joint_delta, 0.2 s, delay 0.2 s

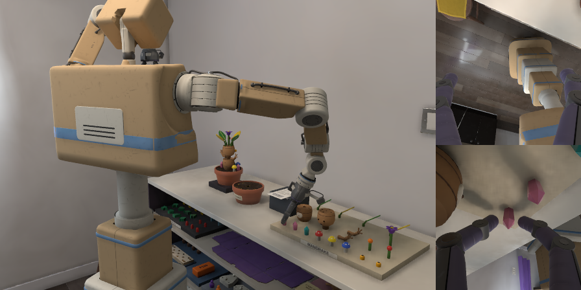R joints 81 60 -122 78 -43 26 -75, 334 -407 44, -5 41 -91, -99 -12 0, 24, tips 0 -21 146, 0 20 147. L joints 152 4 -146 70 -82 71 -142, 404 244 505, 0 0 -100, 0 -100 0, 126, tips 0 75 146, 0 -74 147. Torso joints 588. Base. Camera -841 -809 565, 85 49 -20, 50 -87 -1

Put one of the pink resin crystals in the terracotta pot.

R493498500495506499499492t500504500i500495500 B500500500
